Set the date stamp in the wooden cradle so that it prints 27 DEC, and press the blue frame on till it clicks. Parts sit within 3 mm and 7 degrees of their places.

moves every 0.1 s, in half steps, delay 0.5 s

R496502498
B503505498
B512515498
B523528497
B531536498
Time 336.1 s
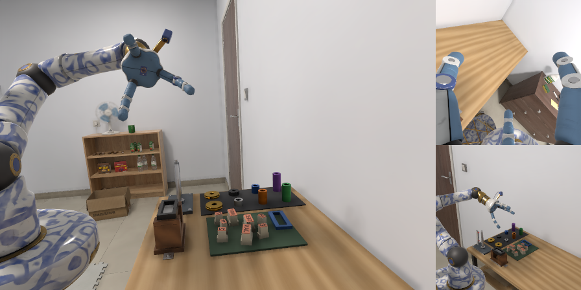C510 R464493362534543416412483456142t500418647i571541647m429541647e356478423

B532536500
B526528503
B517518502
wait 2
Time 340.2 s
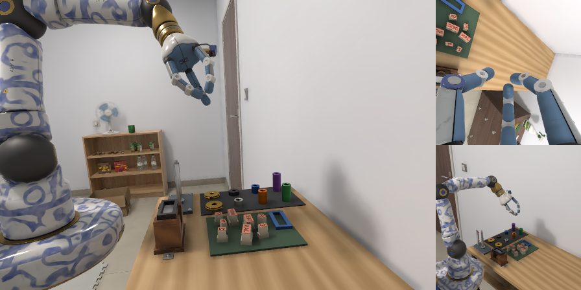C510 R491500371541582461508454412023t500466646i511506647m489506647e385444392

R523628518506434532500e597540437
R515624521504436528500e590546450
R504614524504442524500e581548462
R498604526504450522500e570546471
R494590524505458518500e560542480
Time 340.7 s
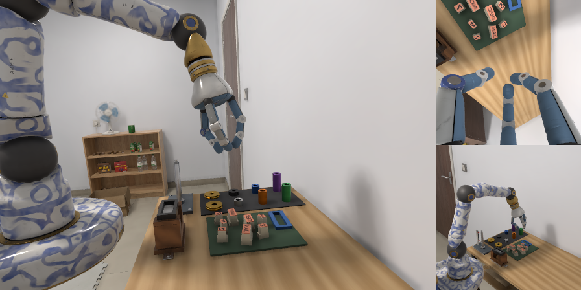C510 R502531370524596486575473440023t500466646i511506647m489506647e411447365

R493572520505466514500e547534487
R493550514503476510500e533526492
R495530508504484506500e520516495
R498514504e508508497
R498502502
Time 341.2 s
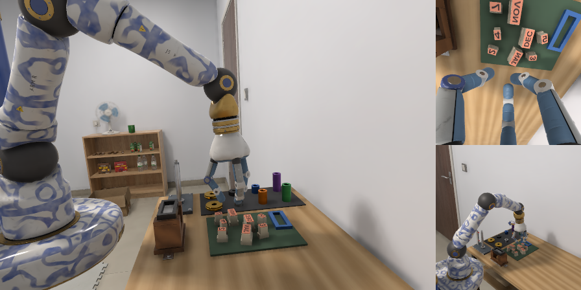C510 R503560377505600497598495484023t500466646i511506647m489506647e432460355

hold
hold
hold
hold
R492510499
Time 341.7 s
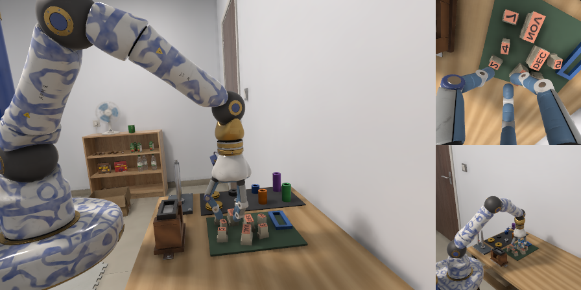C510 R502568379500600500600500496023t500466646i511506647m489506647e437464354

R484520501
R478532500498502500500
R478538500
R484534501
R492526501
R498516500
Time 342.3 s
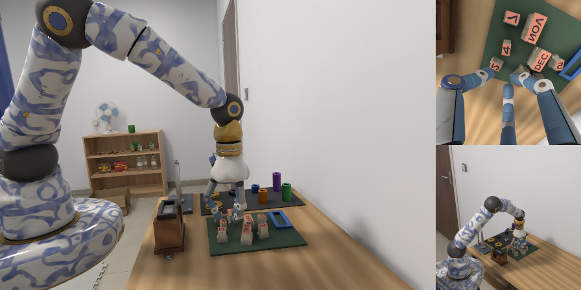C510 R500570379500600500600500496023t500466646i511506647m489506647e436463354

hold
hold
hold
Rt500505501i495497499m505497499
hold
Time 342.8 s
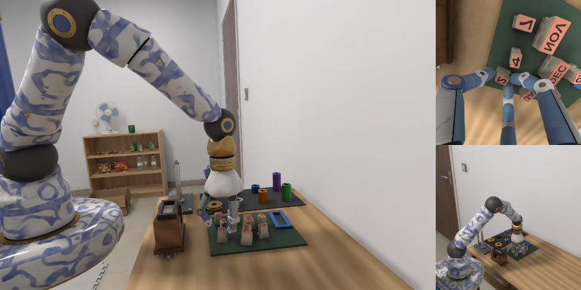C510 R497578379500600499600500495023t500466646i511506647m489506647e438465355

Rt500506500
Rt500507500i497498499m503498499
Rt500508498i496498497m504498497
Rt500509498i495497497m505497497
Rt500511497i495496497m505496497
Rt500511496i494495496m506495496
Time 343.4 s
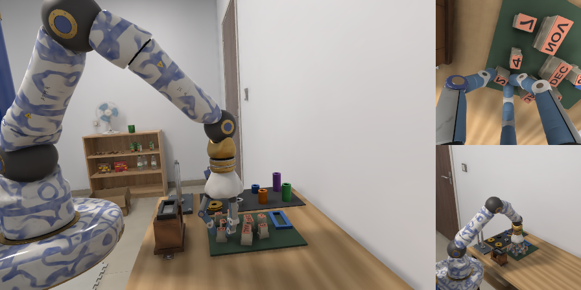C510 R497578379500600499600500495015t500470647i507504647m493504647e438465355

Rt500511496i495494496m505494496
Ri495493496m505493496
hold
hold
R500488500
R500474500
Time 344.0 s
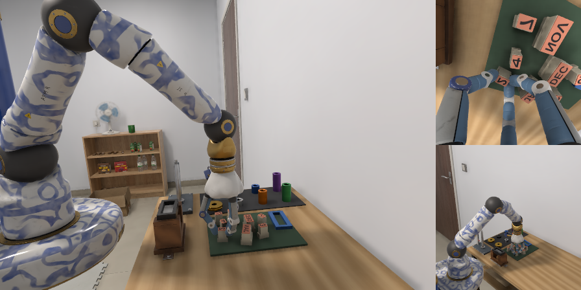C510 R497578379500600499600500495013t500474647i507505646m493505646e438465355

R498452500
R496434500
R480424505500494500500
R459424507500488500500e437460507
R437430511500482500500e425454513
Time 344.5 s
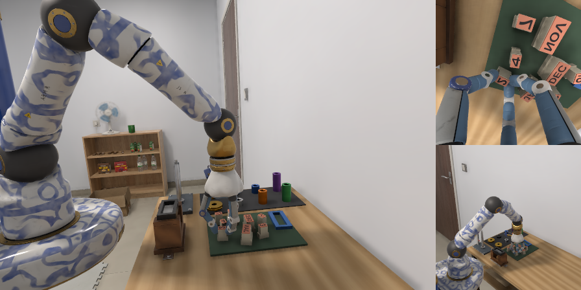C510 R497575379500600499600500495013t500474647i507505646m493505646e437464355

R423440512500480502500
R415458510500482502500
R415476504500486502500
R420494498
R428506495
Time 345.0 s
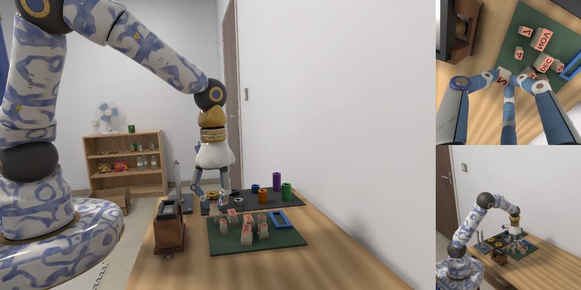C510 R489557381501600499600499503013t500474647i507505646m493505646e422454357

R446508494
R464506493
R482506497
R494506500
hold
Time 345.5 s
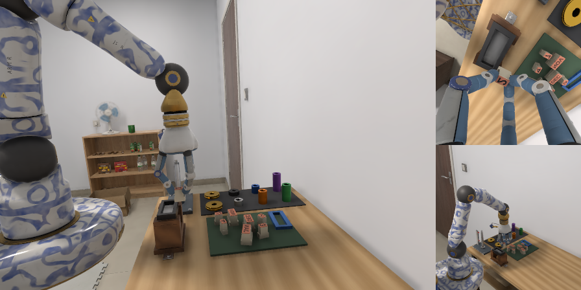C510 R469552381501600499599499513013t500474647i507505646m493505646e401444370

R500500500500498500500
hold
hold
R500502498
R500504496
